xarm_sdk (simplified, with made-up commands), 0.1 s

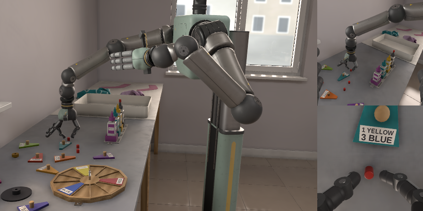R 652 -202 30, 0 0 -100, 100 2 0, 25, tips 0 -22 145, 23 100 132, 0 20 146, -23 102 129. L 379 225 462, 33 -93 -16, -94 -34 4, 126, tips 0 76 145, 23 -74 147, 0 -74 147, -23 -74 147. Base. Camera 519 1470 585, -19 -95 -23, -98 19 4
right.set_servo_cartesian([651.7, -202.4, 30.4, 180.0, 0.2, 91.2])
right.set_gripper_position(165)
right.move_thumb(0.0, -22.1, 145.0)
right.move_index(23.0, 99.8, 131.7)
right.move_middle(0.0, 20.1, 146.4)
right.move_ring(-23.0, 102.4, 129.1)
left.set_servo_cartesian([378.6, 225.4, 462.3, 166.5, -80.4, -56.9])
left.set_gripper_position(850)
left.move_thumb(0.0, 75.7, 144.9)
left.move_index(23.0, -74.1, 146.5)
left.move_middle(0.0, -74.1, 146.5)
left.move_ring(-23.0, -74.1, 146.5)
base.move(0.0, 0.0, 0.0)

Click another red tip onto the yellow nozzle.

right.set_servo_cartesian([651.8, -202.9, 21.4, 179.8, 0.2, 91.2])
right.set_gripper_position(171)
right.move_thumb(0.0, -22.3, 144.9)
right.move_index(23.0, 103.7, 127.8)
right.move_middle(0.0, 20.9, 147.2)
right.move_ring(-23.0, 102.6, 128.7)
left.set_servo_cartesian([378.4, 225.7, 462.2, 167.0, -80.5, -57.4])
base.move(0.0, 0.1, 0.0)
